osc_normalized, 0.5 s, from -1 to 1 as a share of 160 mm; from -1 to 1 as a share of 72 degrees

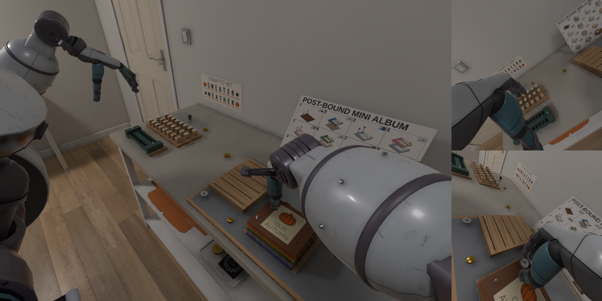R 675 -107 882, 2 1 -100, 76 65 2, 33, tips 21 31 153, 34 84 154, 9 85 154. L 490 527 1084, 0 0 -100, -100 0 0, 119, tips 21 14 152, 30 -130 154, 6 -130 154. Base. Camera 279 -375 1353, 53 65 -55, 76 -65 -3

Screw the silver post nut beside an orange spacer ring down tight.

[0.015, -0.003, 0.002, -0.001, 0.000, 0.432, 0.45, 0.000, 0.000, 0.000, 0.000, 0.000, 0.000, 0.000, 0.000, 0.000, 0.000, 0.000, 0.000, 0.000, 0.000, 0.000, -1.00, 0.000, 0.000, 0.000, 0.000, 0.000, 0.000, 0.000, 0.000, 0.000, 0.000, 0.000, 0.000]
